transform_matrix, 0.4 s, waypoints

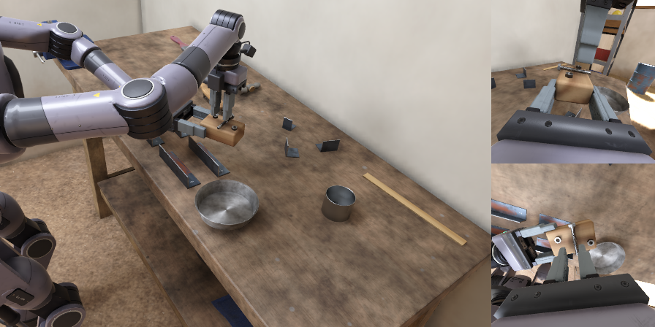R 548 -279 183, 0 1 -100, 45 -89 -1, 23. L 538 -239 123, 49 -87 -1, -87 -49 -1, 61. Camera 55 -984 715, 50 60 -62, 81 -58 9
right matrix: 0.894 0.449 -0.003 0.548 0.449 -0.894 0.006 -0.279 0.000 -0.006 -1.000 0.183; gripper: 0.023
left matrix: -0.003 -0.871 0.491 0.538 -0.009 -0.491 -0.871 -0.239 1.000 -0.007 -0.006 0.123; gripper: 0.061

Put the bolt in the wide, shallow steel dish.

right matrix: 0.894 0.449 -0.003 0.570 0.449 -0.894 0.005 -0.273 -0.001 -0.006 -1.000 0.162
left matrix: -0.003 -0.873 0.488 0.538 -0.004 -0.488 -0.873 -0.239 1.000 -0.004 -0.003 0.123; gripper: 0.051
